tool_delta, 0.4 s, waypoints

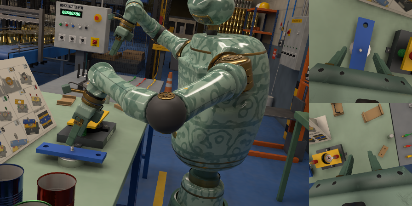R -165 166 1451, -35 94 4, 13 0 99, 42. L -198 380 931, -34 94 3, 11 1 99, 76. Base. Camera 470, 3 25 97, 99 -13 0

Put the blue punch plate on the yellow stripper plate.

R500500500 L491501545500500499500 B500500500
